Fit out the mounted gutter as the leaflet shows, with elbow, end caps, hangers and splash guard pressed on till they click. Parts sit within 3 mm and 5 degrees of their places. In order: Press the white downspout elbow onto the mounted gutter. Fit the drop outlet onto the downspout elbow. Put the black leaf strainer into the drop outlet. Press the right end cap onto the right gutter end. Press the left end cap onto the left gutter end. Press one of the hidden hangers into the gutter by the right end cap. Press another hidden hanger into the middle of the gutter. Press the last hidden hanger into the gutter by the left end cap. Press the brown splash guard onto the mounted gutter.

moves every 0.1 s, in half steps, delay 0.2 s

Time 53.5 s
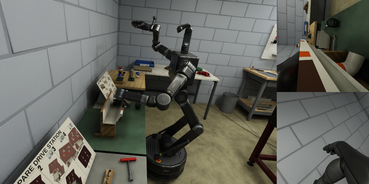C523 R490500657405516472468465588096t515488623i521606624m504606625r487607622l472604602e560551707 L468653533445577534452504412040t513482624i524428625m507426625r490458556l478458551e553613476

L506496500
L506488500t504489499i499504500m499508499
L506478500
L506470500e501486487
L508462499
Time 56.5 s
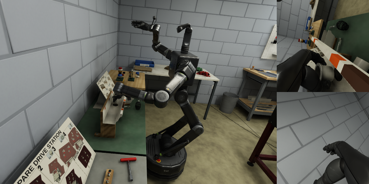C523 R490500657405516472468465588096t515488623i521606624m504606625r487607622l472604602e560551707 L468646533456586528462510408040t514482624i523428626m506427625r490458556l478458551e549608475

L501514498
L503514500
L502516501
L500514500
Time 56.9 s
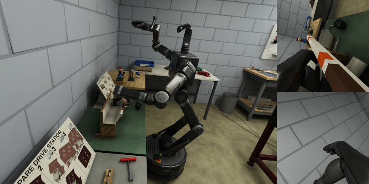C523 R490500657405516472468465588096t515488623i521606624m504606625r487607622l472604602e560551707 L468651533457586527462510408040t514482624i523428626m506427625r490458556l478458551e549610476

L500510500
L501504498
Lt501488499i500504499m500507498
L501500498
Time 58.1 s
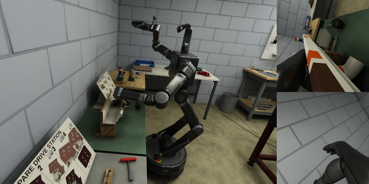C523 R490500657405516472468465588096t515488623i521606624m504606625r487607622l472604602e560551707 L468654533457586527462510408043t513484624i523427626m506425626r490458556l478458551e549611477

Lt501509500i500491500m500492500r500500503l500501503
Lt502514500i500487500m500489500r500501504
Lt503514500r500503504l501502506
Lt504511500r500502505l500501503
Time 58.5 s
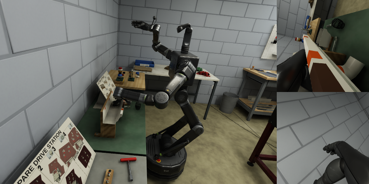C523 R490500657405516472468465588096t515488623i521606624m504606625r487607622l472604602e560551707 L468654533457586527462510408052t513488624i523421626m507420626r490458557l478459552e549611477

Lt505507499i500499500r500500504
Lr500500504l500500502
hold
Lt505501500r500500502
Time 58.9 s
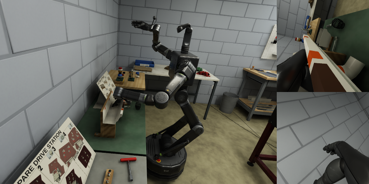C523 R490500657405515472468465588096t515488623i521606624m504606625r487607622l472604602e560551707 L468654533456586527462510408071t513499624i523413626m507413626r490460563l478460556e549611477

Lt505500500l500500502
Lt505499501r500500501
L503498500t505498501
L504490498t505497501l501501501
L504478495t504496500
L502460494t501496500
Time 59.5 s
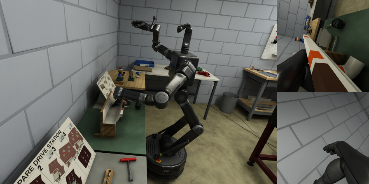C523 R490500657405516472468465588096t515488623i521606624m504606625r487607622l472604602e560551707 L468654533456586527462510408071t516499624i523413626m507413626r490460566l478460559e549611477

L504442493t497497500
L506428490
L511420491501498498500t497504500i500495500m500495500e500468473
L517412493504496498500
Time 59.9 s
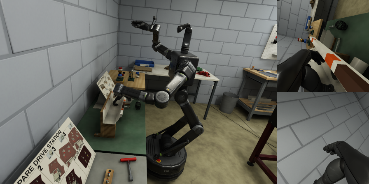C523 R490500657405516472468465588096t515488623i521606624m504606625r487607622l472604602e560551707 L468645532457586527462510408066t517494624i523413626m507413626r490460566l479461560e549609475

L530412502505492497500
L545418518507486495500
L562438539507482492500
L573468556504482493500
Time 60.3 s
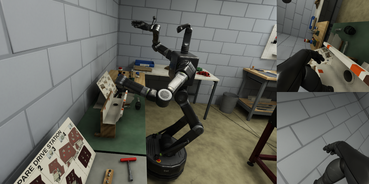C523 R490500657405516472468465588096t515488623i521606624m504606625r487607622l472604602e560551707 L473627531457586528466513407075t515498624i523408626m507408626r490460566l479461560e551603469

L578494569501484496500
L578516574498486496500
L573534575498488496500
L570544575497490497500
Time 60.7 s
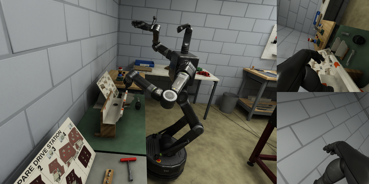C523 R491500657405515472468465588096t515488623i521606624m504606625r487607622l472604602e560551707 L487622543457587523479515403075t515498624i523408626m507408626r490460566l479461560e557602464

L567550572496490499500
L564554570494490498500
L560562568494492498500
L554566566493492499500
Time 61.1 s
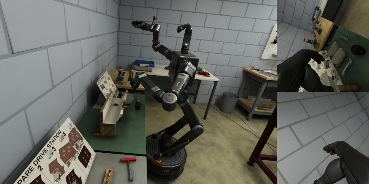C523 R490500657405516472468465588096t515488623i521606624m504606625r487607622l472604602e560551707 L502632559457589517487513402075t515498624i523408626m507408626r490460566l479461560e560607465

L551572563492492501500
L548578558492492501500
L543582554492494501500
L537584551492494501500
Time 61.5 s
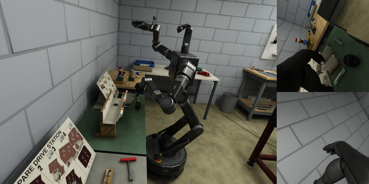C523 R491500657405516472468465588096t515488623i521606624m504606625r487607622l472604602e560551707 L513647572457590510493507401075t515498624i523408626m507408626r490460566l479461560e561618474

L531574543493496502500
L523554531493498502500
L514532518496498502500
hold
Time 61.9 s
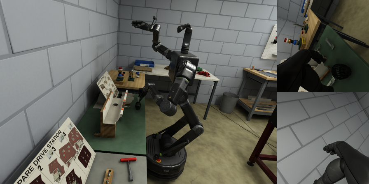C523 R491500657405515472468465588096t515488623i521606624m504606625r487607622l472604602e560551707 L520663582456590503497502400075t515498624i523408626m507408626r490460566l479461560e566630485

L501502498
hold
hold
hold
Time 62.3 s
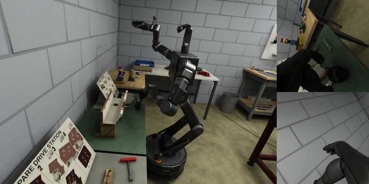C523 R491500657405515472468465588096t515488623i521606624m504606625r487607622l472604602e560551707 L521666584456590501497500400075t515498624i523408626m507408626r490460566l479461560e567632488

hold
hold
L497500497
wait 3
L498512499
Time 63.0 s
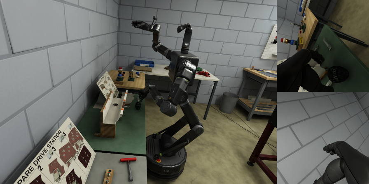C523 R491500657405515472468465588096t515488623i521606624m504606625r487607622l472604602e560551707 L521666584456590502497500400075t515498624i523408626m507408626r490460566l479461560e567632488

L493528499
L490544499
L490550499
L490546499
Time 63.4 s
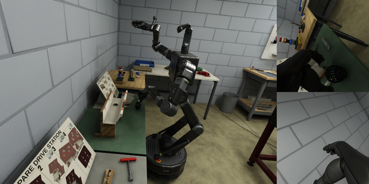C523 R491500657405515472468465588096t515488623i521606624m504606625r487607622l472604602e560551707 L520670584456590501497500400075t515498624i523408626m507408626r490460566l479461560e568632488

L490536499500500500500
L494522498
L497514497
hold
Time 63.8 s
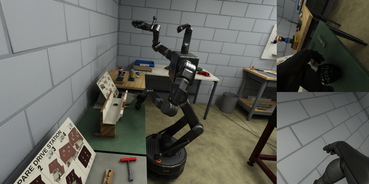C523 R491500657405515472468465588096t515488623i521606624m504606625r487607622l472604602e560551707 L518679584456590501497500400075t515498624i523408626m507408626r490460566l479461560e569633489

hold
hold
Lt500495500i500504500m500505500
hold
Lt500495500m500505500
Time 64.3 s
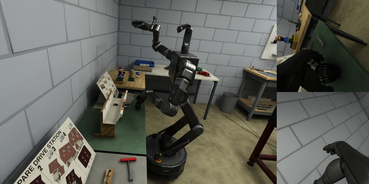C523 R491500657405515472468465588096t515488623i521606624m504606625r487607622l472604602e560551707 L518680584456590501497500400075t515498624i523408626m507408626r490460566l479461560e569634489

Lt500495500i500503500m500505500
Lt500496500i500504500m500505500
Lt500496500m500505500
Lt500496500i500504500m500505500
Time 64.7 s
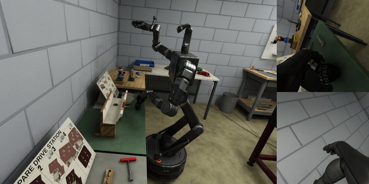C523 R491500657405515472468465588096t515488623i521606624m504606625r487607622l472604602e560551707 L518680584456590501497500400063t515492624i523413626m506415626r490460566l479461560e569634489

Lt500496500i500504500m500505500
Lt500496500i500504500m500505500
Lt500501500i500504500m500501500
Li500505500
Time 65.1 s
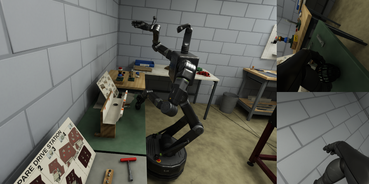C523 R491500657405515472468465588096t515488623i521606624m504606625r487607622l472604602e560551707 L518680584456590501497500400054t515488624i523418626m506420626r490460566l479461560e569634489

Li500505500
Li500505500
Lt500495500i500501500m500502500
Lt500490499i500502499m500504499r500500498l500500498
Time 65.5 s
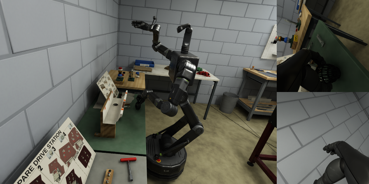C523 R491500657405515472468465588096t515488623i521606624m504606625r487607622l472604602e560551707 L518680584456590501497500400053t515490624i523422626m506421626r490460566l479461560e569634489

Lt501485499i500504499m500506498r500500497
L500496500t501488499l501500497
L500492500t501488499i499507499m500507499r500500497
L498478499r500500497l501499497
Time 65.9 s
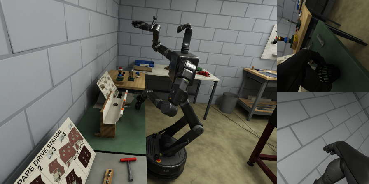C523 R491500657405515472468465588096t515488623i521606624m504606625r487607622l472604602e560551707 L518680584456590501497500400050t515487624i524422625m506422625r490460564l479461558e569634489

L500464497
L500458497r500500497l500500498
L500464497l500500498
L500476497r499500497l500500498
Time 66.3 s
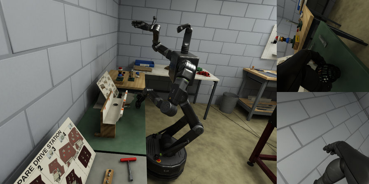C523 R491500657405515472468465588096t515488623i521606624m504606625r487607622l472604602e560551707 L518675584456590501497500400050t515488624i523422625m507422625r491460561l479460555e568633489

L501490498
Lr500499498l500499498
hold
hold
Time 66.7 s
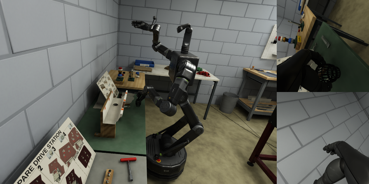C523 R491500657405515472468465588096t515488623i521606624m504606625r487607622l472604602e560551707 L517671584456590501497500400050t515488624i523422625m507422625r490460558l479460553e567632488

L501486493r499499499l500499499
L500470484
L502446470503498500500
L504426459r500498499
L501410450503498500500
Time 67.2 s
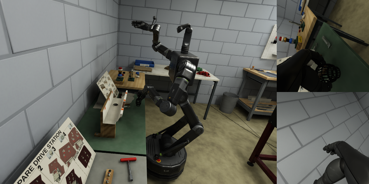C523 R491500657405515472468465588096t515488623i521606624m504606625r487607622l472604602e560551707 L518668583456590501497500400050t515488624i523422625m507422625r490459556l478459551e566631487

L495406448
L488404447
L481404446503498500500
L471408445
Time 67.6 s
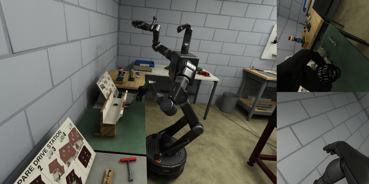C523 R491500657405515472468465588096t515488623i521606624m504606625r487607622l472604602e560551707 L518651573456590503498502400050t515488624i523422625m507423625r490457556l478458551e564624478

L464412447e481448467
L453418448
L444424448
L433432446
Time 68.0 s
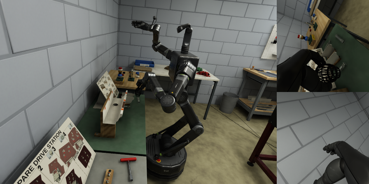C523 R491500657405515472468465588096t515488623i521606624m504606625r487607622l472604602e560551707 L513632562456590503499503400050t515488624i523422625m507423625r490457556l478458551e560612469

L426442448
L419452447498500499500
L414460446
L412482449497500500500
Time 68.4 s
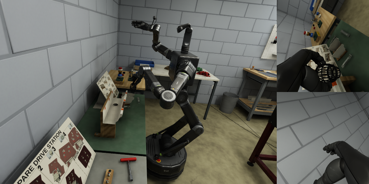C523 R491500657405515472468465588096t515488623i521606624m504606625r487607622l472604602e560551707 L500618552456590503499503400050t515488624i523422625m507423625r490457556l478458551e556603465

L409502452496500499500
L412526455496502499500
L421540460496502499500
L441540470496502499500
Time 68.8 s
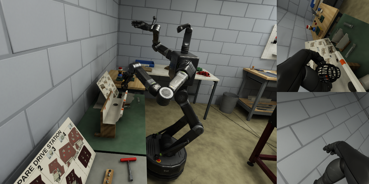C523 R490500657405516472468465588096t515488623i521606624m504606625r487607622l472604602e560551707 L481614541457590502499502400050t515488624i523422625m507423625r490457556l478458551e550599467

L462528480
L484512488
hold
L503498500499500502500
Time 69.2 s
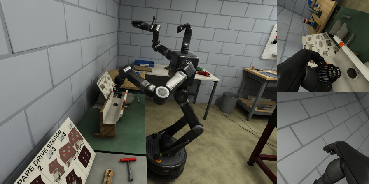C523 R490500657405516472468465588096t515488623i521606624m504606625r487607622l472604602e560551707 L468622534458591501497499400050t515488624i523422625m507423625r490457556l478458551e546600471

hold
hold
hold
hold
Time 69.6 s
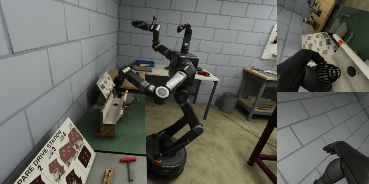C523 R490500657405516472468465588096t515488623i521606624m504606625r487607622l472604602e560551707 L467622533458591500497499400050t515488624i523422625m507423625r490457556l478458551e546600471

L503496500
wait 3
L503506500
L503516500
L503532500
L500546500
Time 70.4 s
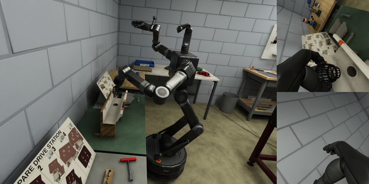C523 R490500657405516472468465588096t515488623i521606624m504606625r487607622l472604602e560551707 L467623534458591500497499400050t515488624i523422625m507423625r490457556l478458551e546600471

L500558500
L501560498498498499500
L503556500
L503548500
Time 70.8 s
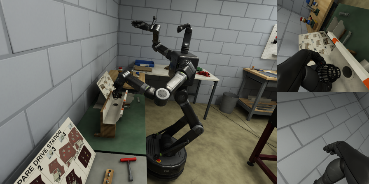C523 R490500657405516472468465588096t515488623i521606624m504606625r487607622l472604602e560551707 L467632534458591500497499400050t515488624i523422625m507423625r490457556l478458551e548604472

L503536500
L503528500
L500522500
L501520498
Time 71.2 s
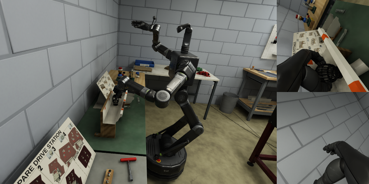C523 R490500657405516472468465588096t515488623i521606624m504606625r487607622l472604602e560551707 L468642534459591499498498400050t515488624i523422625m507423625r490457556l478458551e550607473

L501518498
L501516498
L502512501
L503508500
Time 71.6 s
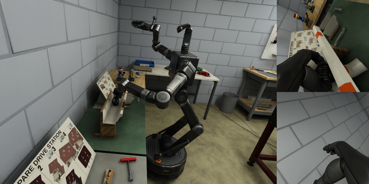C523 R490500657405516472468465588096t515488623i521606624m504606625r487607622l472604602e560551707 L467647533459591499498498400050t515488624i523422625m507423625r490457556l478458551e551609474

hold
L501500498
hold
hold
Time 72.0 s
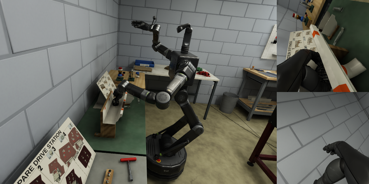C523 R490500657405516472468465588096t515488623i521606624m504606625r487607622l472604602e560551707 L468649534458591499498498400050t515488624i523422625m507423625r490457556l478458551e551610474

Lt500494500i500503500m500503499
Lt500499500i501500500m500501500
Lt500501500i500499500m500499500
Lt500501500i500498500m500498500
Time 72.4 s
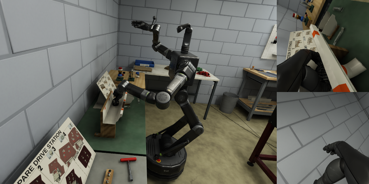C523 R490500657405516472468465588096t515488623i521606624m504606625r487607622l472604602e560551707 L467649534458591499498498400051t515488625i524422625m507422625r490457556l478458551e551610474

Lt500502500i499497500m500497500
Lt500503500i500497500m500497500
Lt500507500i500492500m500491500r500501504l500501503
Lt500505500r500501503
Lt500503500i500494500r500502507l501502506
Lr500501504
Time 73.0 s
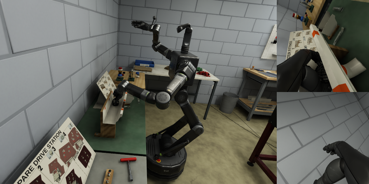C523 R490500657405516472468465588096t515488623i521606624m504606625r487607622l472604602e560551707 L467650534458591499498498400060t515492625i524417625m507417626r490457556l478459551e551610474

L503492500l500500503
L504484498t500499500r500500502l500500502
L508468497r500500502l500500502
L514448493r500500502
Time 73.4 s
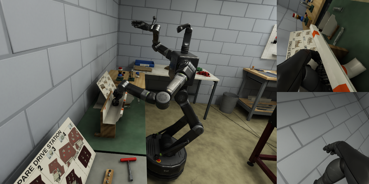C523 R490500657405516472468465588096t515488623i521606624m504606625r487607622l472604602e560551707 L468649534459591499498498400069t515495625i524412625m507412625r490459562l479461557e551610474

L518430495t500495500i500506500m500506500r500501503l501500502
L520418499502500501500t500490500i500511500m500511500
L521420521503500503500t500489500i500512500m500512500
L523432555503498503500t500489500i500512500m500512500
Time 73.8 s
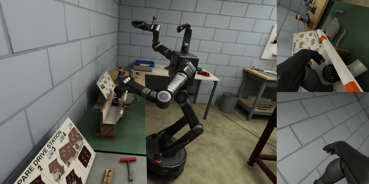C523 R490500657405516472468465588096t515488623i521606624m504606625r487607622l472604602e560551707 L470640533458591499498498400066t515494625i524413625m507412625r490459565l479461559e552607471

L528452583503498503500t500490500i500511500m500512500
L532470603t500490500i500505500m500506500
L534490607503500503500t500499500i500502500
L534502610t500497499i500503499m500503499r500500499l500500499
